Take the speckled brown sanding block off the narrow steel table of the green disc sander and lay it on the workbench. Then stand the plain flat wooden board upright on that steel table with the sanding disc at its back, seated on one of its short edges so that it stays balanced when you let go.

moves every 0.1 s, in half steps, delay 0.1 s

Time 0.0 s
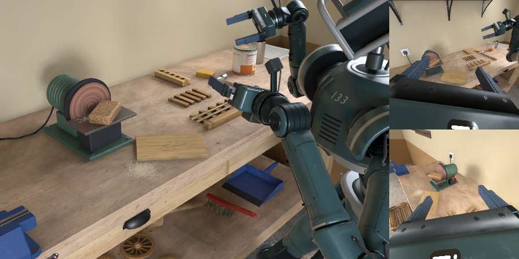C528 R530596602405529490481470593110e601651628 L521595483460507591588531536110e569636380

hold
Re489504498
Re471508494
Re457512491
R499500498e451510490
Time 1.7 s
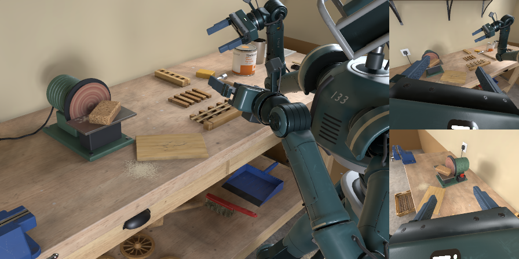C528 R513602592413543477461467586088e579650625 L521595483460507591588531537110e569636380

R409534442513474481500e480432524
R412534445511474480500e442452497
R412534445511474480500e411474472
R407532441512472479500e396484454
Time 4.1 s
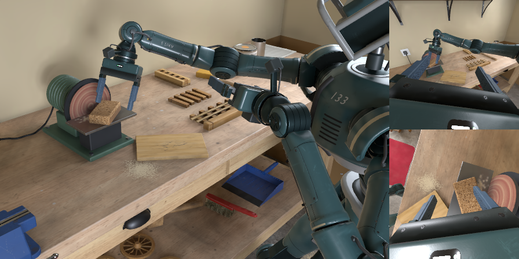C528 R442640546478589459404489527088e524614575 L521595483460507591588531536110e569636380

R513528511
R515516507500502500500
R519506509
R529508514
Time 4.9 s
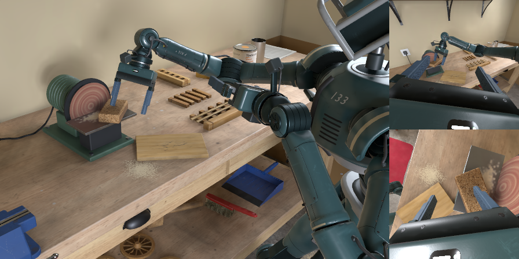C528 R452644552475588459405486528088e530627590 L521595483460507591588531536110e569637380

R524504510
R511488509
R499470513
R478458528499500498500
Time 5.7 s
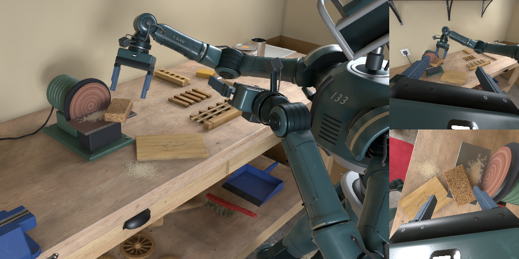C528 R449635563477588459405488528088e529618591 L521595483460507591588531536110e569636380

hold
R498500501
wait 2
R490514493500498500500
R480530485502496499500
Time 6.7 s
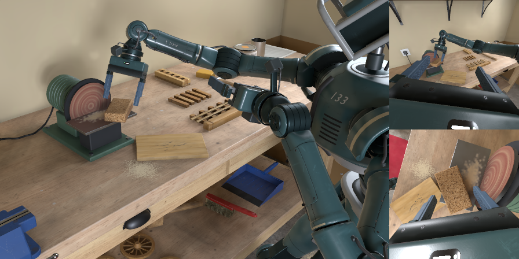C528 R444644559479589459404489526088e527618584 L521595483460507591588531536110e569636380

R496522491
hold
R500500500
R500498500498500501466
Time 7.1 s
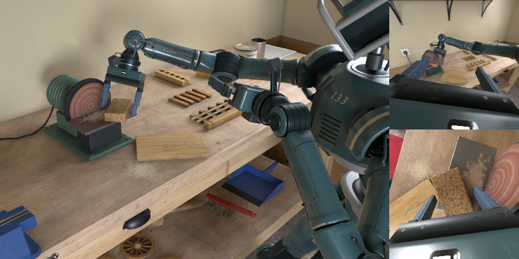C528 R443648558479589459404489526088e527620583 L521595483460507591588531536110e569636380

hold
hold
hold
hold
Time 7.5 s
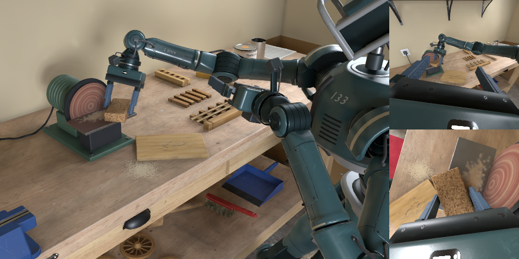C528 R443648558478588459404488526067e527620584 L521595483460507591588531536110e569636380

hold
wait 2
R507482495
R516460498502504499500
R530444528500512500500
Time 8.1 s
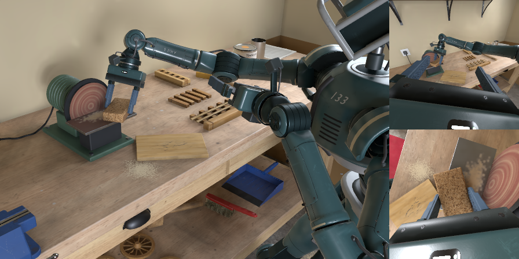C528 R443647557478589459404489526064e527620584 L521595483460507591588531536110e569637380

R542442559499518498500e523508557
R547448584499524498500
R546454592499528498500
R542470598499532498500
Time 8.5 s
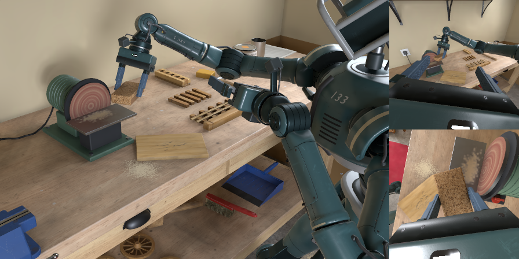C528 R451635567474589462408489537064e532621595 L521594483460507591588531536110e569636380

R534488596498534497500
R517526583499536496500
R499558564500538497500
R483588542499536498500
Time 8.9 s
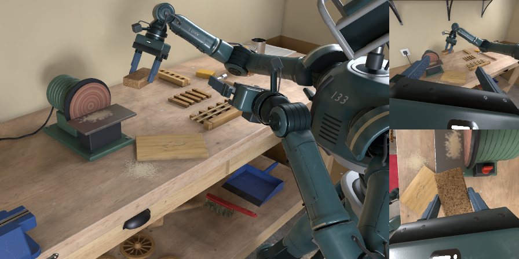C528 R458633586466589468420491559064e540623608 L521594483460507591588531536110e569636380

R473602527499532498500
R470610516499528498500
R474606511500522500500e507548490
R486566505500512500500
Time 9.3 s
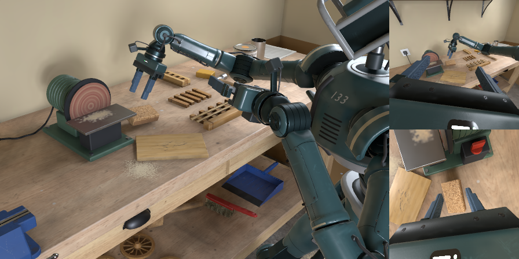C528 R454653593461589476436492576054e544632610 L521595483460507591588531536110e569636380

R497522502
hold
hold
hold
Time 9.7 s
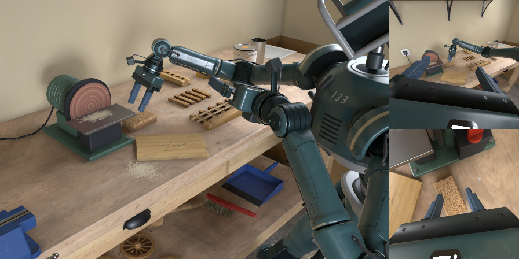C528 R452661594460589479440492579054e545636609 L521595483460507591588531536110e569636380

R504502499500496497534
R510504500501490494500
R513506501501486492500
R513508501503486490500
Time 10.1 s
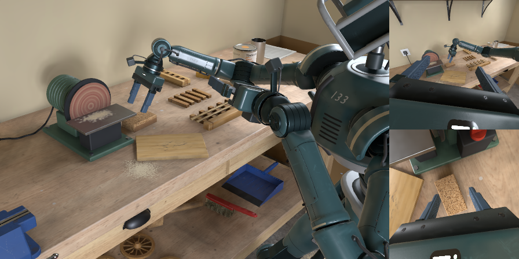C528 R454662594464591477435494576078e544636609 L521595483460507591588531536110e569636380

R513508501502486489500
R513508501500484490500
R513512501501484492500
R510520497503486493500
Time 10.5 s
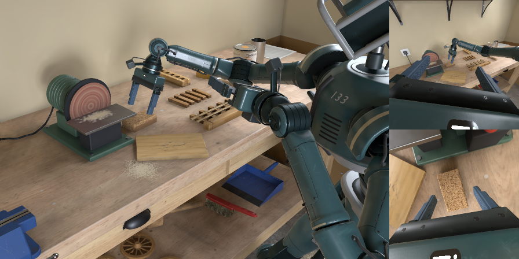C528 R456664594472593475428498569088e543634608 L521595483460507591588531536110e569636380

R503534493503492493500
R493546490
R489546488
R490538490
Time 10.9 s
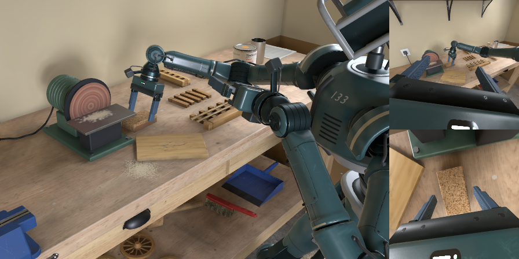C528 R456671593477594475424499565088e542635605 L521595483460507591588531536110e569636380

R495522493
hold
hold
R500498500500500500465
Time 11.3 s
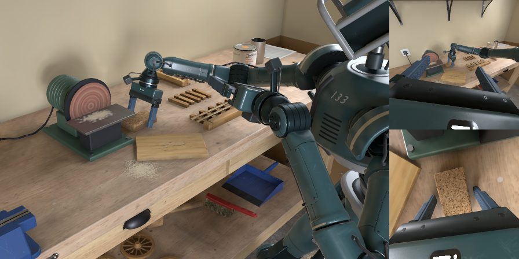C528 R455675592477594475424499565088e541637604 L521595483460507591588531536110e569636380

hold
hold
hold
hold
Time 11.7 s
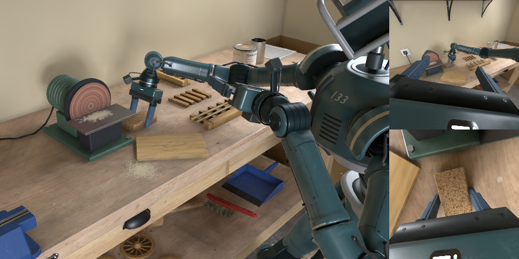C528 R455675592477594475424499565063e541637604 L521595483460507591588531536110e569636380

hold
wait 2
R500482500
R500462503
R505440514500506500500
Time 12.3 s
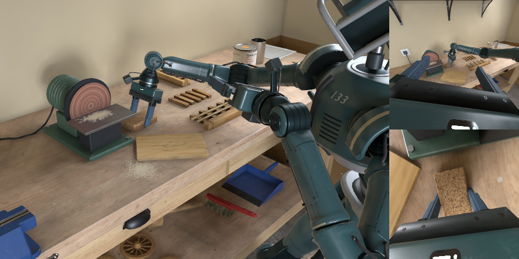C528 R455674592477594475424499565061e541637604 L521595483460507591588531536110e569636380

R513438525500514500500
R523466543500522500500
R527508552500526500500
R519546538500518500500
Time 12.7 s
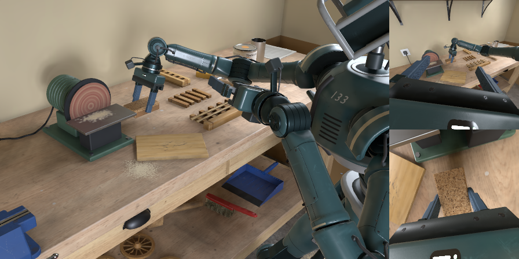C528 R457664597475594477431499572061e543633608 L521595483460507591588531536110e569636380

R508558514
R501550502500502500500
R500534500
R500516500
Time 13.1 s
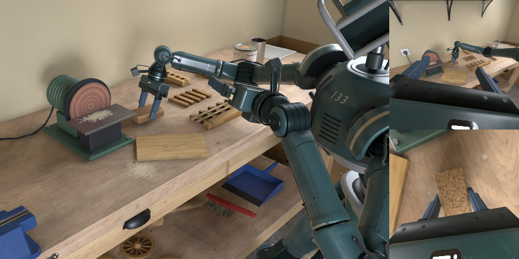C528 R460673602473594479437499577061e548638612 L521595483460507591588531536110e569636380

hold
hold
R500504500500500500527
hold
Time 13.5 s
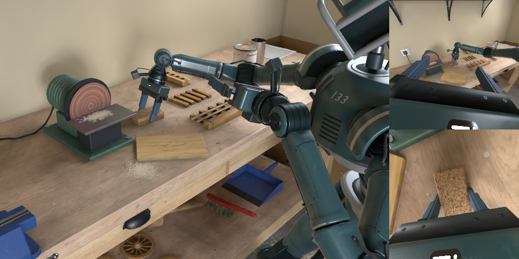C528 R460675602473594479437499578061e548638612 L521595483460507591588531536110e569636380

hold
hold
hold
hold
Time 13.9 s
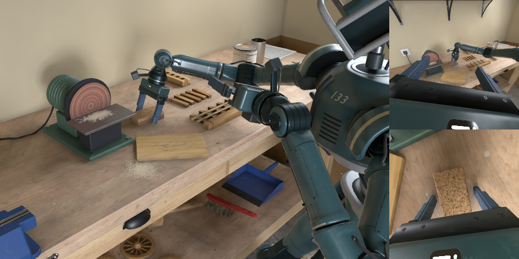C528 R460676602473594479437499578088e548639612 L521595483460507591588531536110e569636380

R500494500
R501476502
R507454500500500500492
R517438483500508500500e506492508
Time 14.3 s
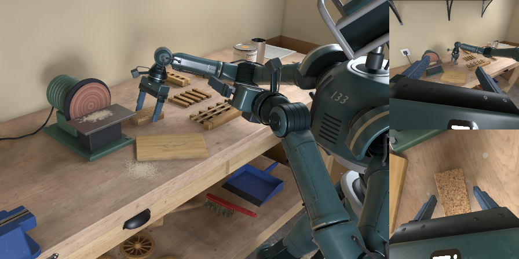C528 R460673602473594479437499578088e548638612 L521595483460507591588531536110e569636380

R527436459500516500500
R538458429499524498500
R546484409499530498500
R549500399499534498500
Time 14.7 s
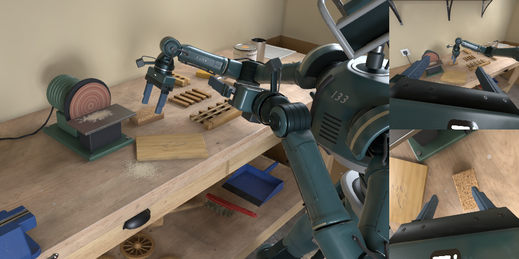C528 R467662591470594483448499585080e550637614 L521595483460507591588531536110e569636380

R547502398499534498500
R547500398499534498500
R547500398500534500500
R545504402500534500500e478530462
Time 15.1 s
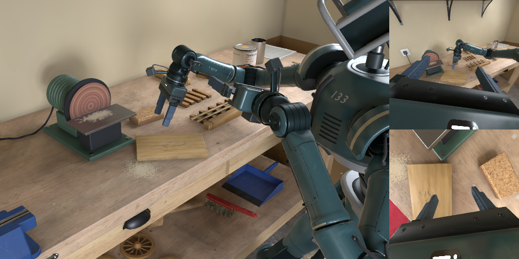C528 R476662570467594490470499595080e551642612 L521595483460507591588531536110e569636380

R542510411497530500500e476520463
R529522438497522500500e487506482
R514528468499512498500
R506522488
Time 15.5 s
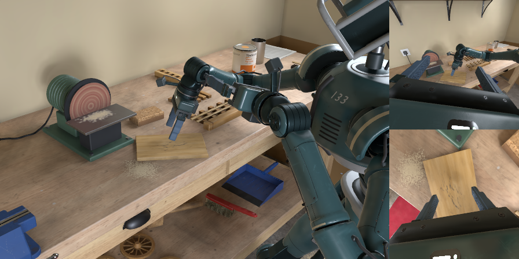C528 R484665554465594496488500599080e547646606 L521594483460507591588531536110e569636380

R502510496
hold
hold
R500518503 L494516502497500507460
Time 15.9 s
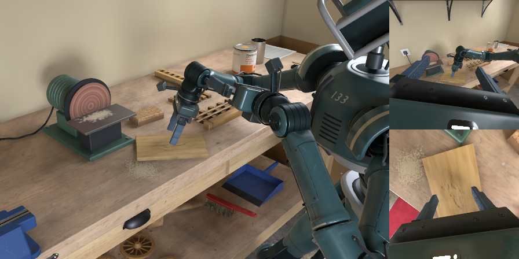C528 R484667553466594496489500599080e547647606 L521595483460507591588531536110e569636380

R500534503 L487534502494500516460
R500540503501500502500 L479556505490500524460
R498532501 L474570509488500531460
R505520497 L475578513486502535500
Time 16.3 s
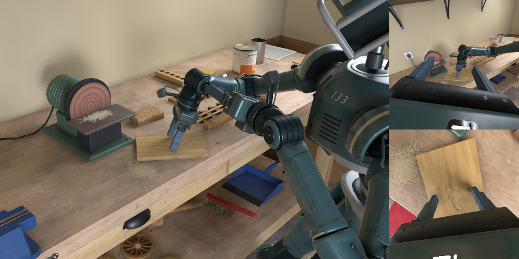C528 R484673553466594497489500599080e549648607 L518603484459507591583544534086e571640380

R514512488 L477582516487502536500
R529512475 L481582521487500536500
R541512464 L484582526485500538500
R546512458 L488580528485500538500
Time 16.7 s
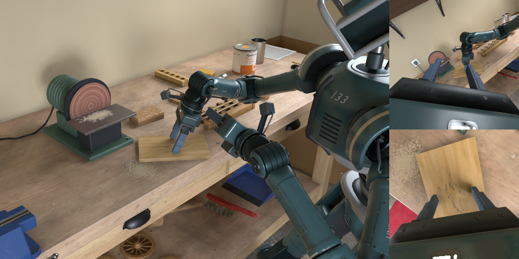C528 R487674550464593497489500599080e550649607 L514620488458505591568568528059e575650383

R544512459 L490582531486500535500
R536512467 L496582535486500535500
R525510477 L500582542485500538500
R515500487e492490499 L502582545485500538500
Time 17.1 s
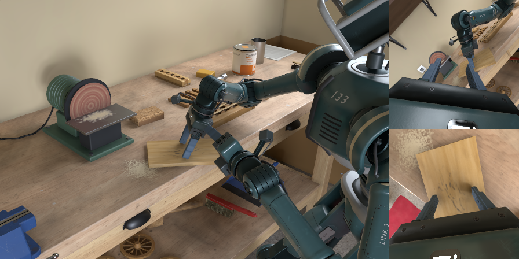C528 R494674543464593497490500599080e550652604 L513637495457503590548586520059e578659388

R508484494e486472508 L508582549486502535500
R501462502e481456511 L513582552486502535500
R500448500e479452508 L516582557485500538500
R500454500e482458506 L519580558486500535500
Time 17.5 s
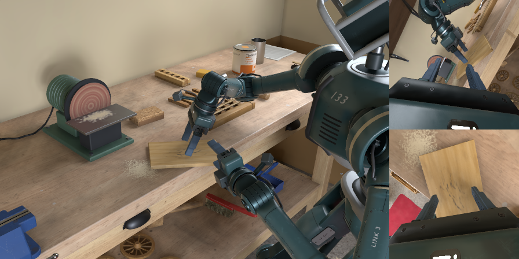C528 R496669542465594497489500599080e547647605 L515655506458501591524597510059e579666394

R500466500e487470502 L521574557486500532500
R501482502e494482502 L516558547489500525500
L513540532493500517500
L506522515496500508500
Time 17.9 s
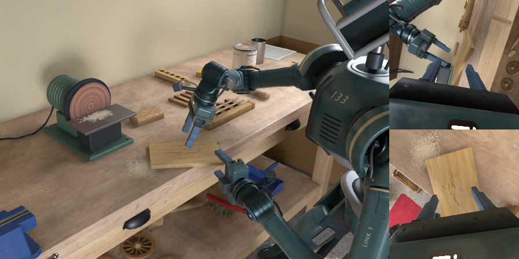C528 R496663542465594497489500599080e544640606 L518668517458500591502600501059e579673402

L502508506498500504500
hold
hold
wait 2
R495490503496496501480 L495512511499502498490
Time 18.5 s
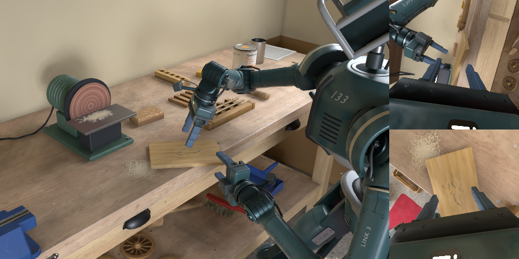C528 R496663542465594496489500599080e544640606 L519670518458500591500600500059e579674403

R490476510487492502500 L491526526499502498480
R482462520480488502500 L488528538
R481452526473484504500 L486524542500502500500
R478446528469482505500 L485514540
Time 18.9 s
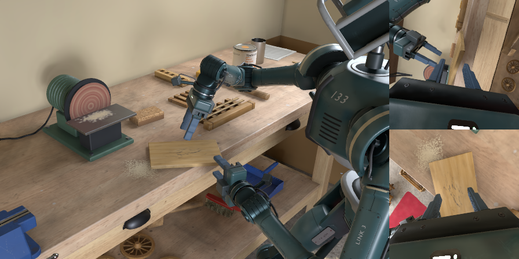C528 R494658544465593487484508598060e547639610 L518674522458500591500600500039e576675407

R478444528469480505500 L483506539
R478442528469480505500 L486502535
R478440528469480505500 L486502529500500500460
R476440529468480503500 L492500516
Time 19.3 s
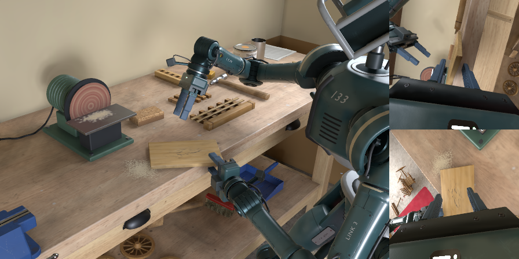C528 R490646550465586462470528591060e554636617 L514676531459500591500600500039e572677414

R478440531468480503500 L497500507
R479440529467482506500
R479438529467482506500
R479440529469480505500
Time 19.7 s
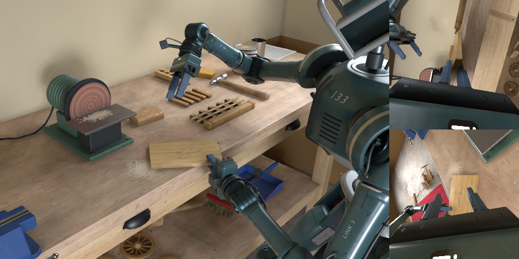C528 R484632557470571436455548575060e556635619 L513676533459500591500600500012e571678417

R479438529469480505500
R482440530469480505500
R482438530469480505500
R480436531469480505500
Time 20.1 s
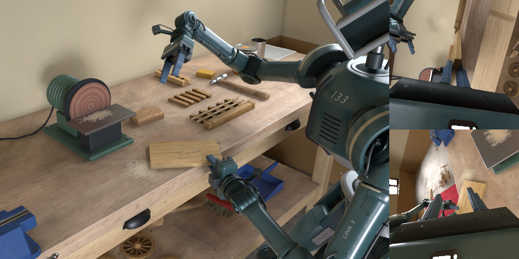C528 R481621563477556420445560558060e553634617 L513676533459501591501600500012e571678417

R480436531469482505500
R482440530471482504500
R484446529473484504500
R486458522480488502500
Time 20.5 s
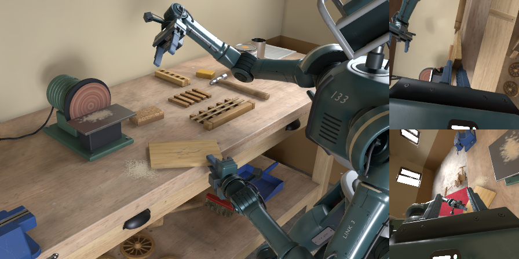C528 R477607570488536407436569535060e545630612 L513676533459501591501600500012e571678417

R492472516486492500500
R496484508493496500500
hold
hold
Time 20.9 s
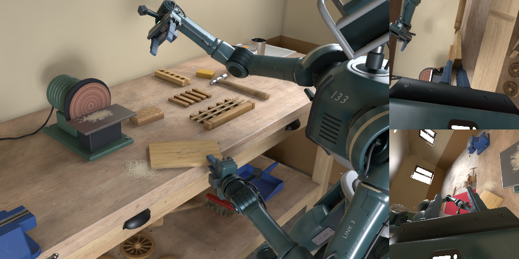C528 R475601573494524403433571522060e541624608 L513676533459501591501600500012e571678417

R500502500
R500502500500500500500
hold
R500500500 L500486500
L500464500500500503500
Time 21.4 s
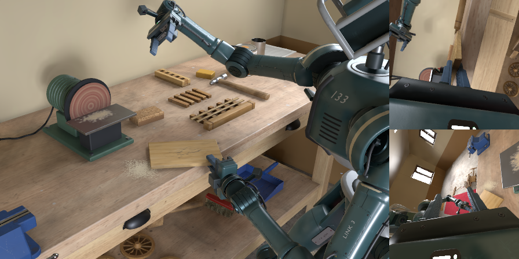C528 R475601573494524403433571522060e541624608 L513676533459501591501600500012e572678417

L494440499501504509500
L485426496503510522500
L477428495504514529500
L473446490502512528500e374362447
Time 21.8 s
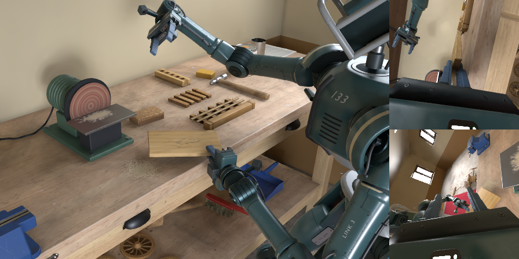C528 R475601573494524403433571522060e541624608 L512666533463498593494600500012e567675416

L475462489502510523500e401368467
L475462489503512525500e422378487
L470452489502516530500e436384499
L467444489503518535500e447392508
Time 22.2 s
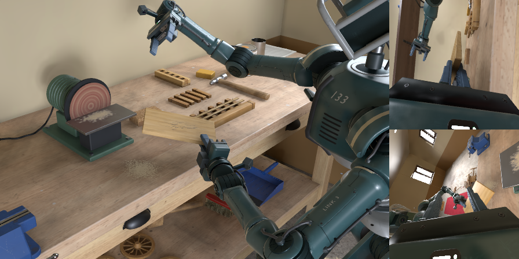C528 R475601573494524403433571522060e541624608 L507656531472490596476597504012e545648408

L467440489504518537500e456398517
L467440489504518537500e467410519
L467442489504518537500e476432522
L467442489504518537500
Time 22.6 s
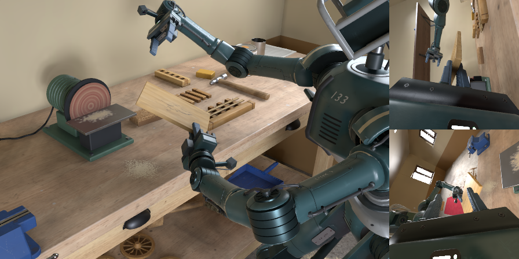C528 R475601573494524403433571522060e541625608 L500645529489483598454588510012e535626411

L470446489504516534500
L474452491504514529500
L481464494503510522500
L488476496504506512500
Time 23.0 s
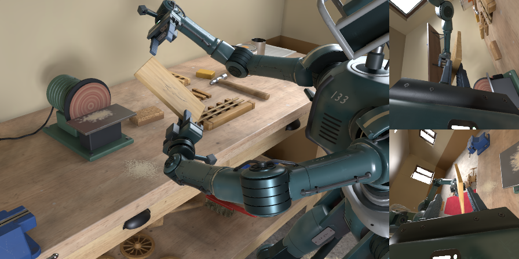C528 R475601573494524403433571522060e541624608 L494634526506481598436575518012e532616416

L493488497503502505500
hold
hold
R498504484500500500490 L501500502501500502500
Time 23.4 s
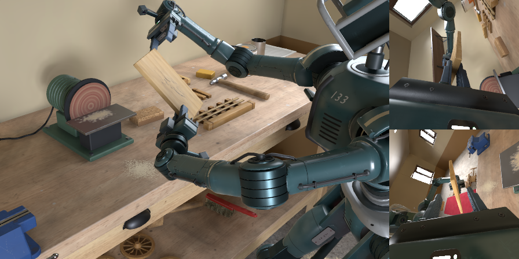C528 R475601573494524403433571522060e541625608 L492631526510481598432571521012e531615418

R497508465500500500480
R496510449
R495512442502498499500
R497514441
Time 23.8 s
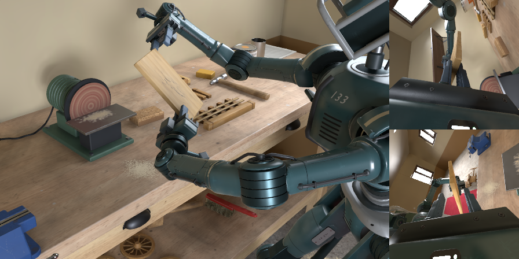C528 R474602566494525403433571522040e540628606 L492631526510481598432570521012e531615418

R498514445500500500500
R499512454
R499508464
R499504481
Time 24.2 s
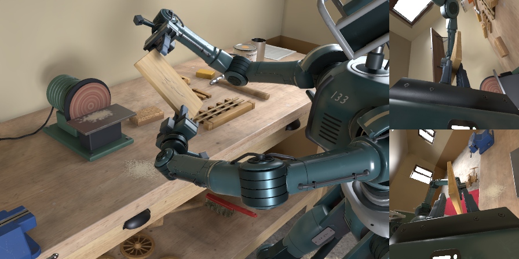C528 R473605555495525403433571522040e539632604 L492631526510481598432570521012e531615418

hold
R500500500
R500500500500500500460
hold
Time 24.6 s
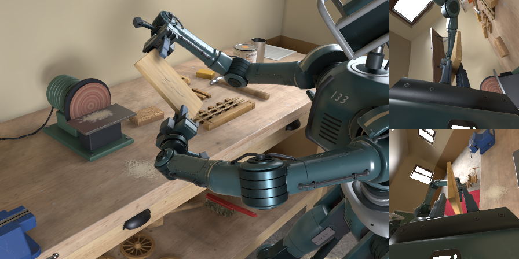C528 R473606553495525403433571522040e539632604 L492631526510481598432570521012e531615418

hold
hold
hold
hold
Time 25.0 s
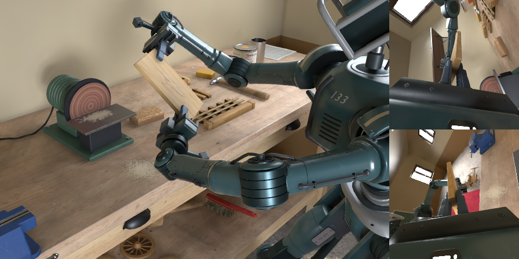C528 R473606553495525403433571522012e539632604 L492632526510481598432571521012e531615418

hold
hold
L502498499500500500538
hold
hold
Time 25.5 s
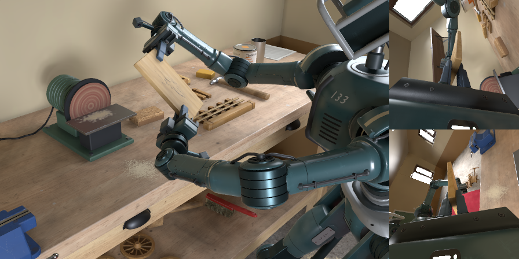C528 R473606553495525403433571522012e539632604 L492631526510481598432571521018e531615418

hold
hold
hold
hold
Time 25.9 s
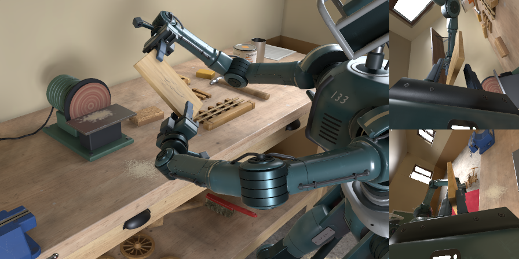C528 R473606553494526404433571523012e539632604 L492631526510481598432571521050e531615418

hold
L499502491
L497506478
R496494501501502502500 L494508457
R486486500503504508500 L494512440
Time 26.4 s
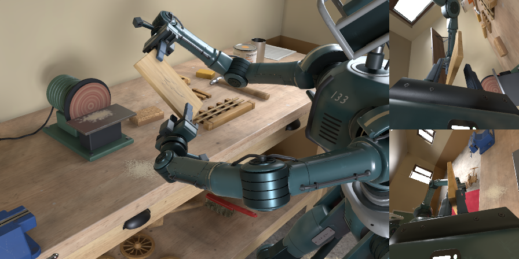C528 R473606553494526404433571523012e539632604 L492632523510481598432571521050e532615417

R472476502508508514500 L495512430
R460468506511514522500 L493514429
R453464509513518525500 L493512439
R448466510514518527500 L495510455
